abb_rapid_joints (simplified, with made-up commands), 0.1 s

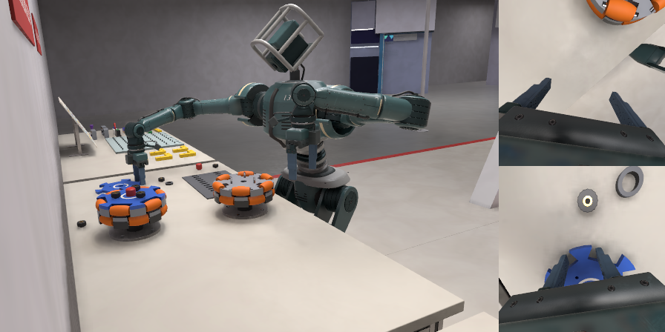R joints 83 65 -93 81 89 -80 22, 487 -441 11, 0 0 -100, 10 99 0, 52. L joints 111 77 -95 119 -78 101 -31, 361 339 173, 0 -1 -100, -96 -27 0, 110. Torso joints 359. Base. Camera 1181 1083 480, -62 -74 -26, -76 65 -4
T_ROB_R: MoveAbsJ [83.3,65.4,-93.4,81.1,88.7,-80.0,21.7], v10, fine, tool0;
T_ROB_R: g_MoveTo 51.5;
T_ROB_L: MoveAbsJ [110.9,77.1,-94.9,119.2,-78.0,101.0,-31.4], v10, fine, tool0;
T_ROB_L: g_MoveTo 110.0;
Set_torso [358.7];
Set_base [0.0,0.0,0.0];

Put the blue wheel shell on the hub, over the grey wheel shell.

T_ROB_R: g_MoveTo 11.5;
Set_base [0.0,0.2,0.0];
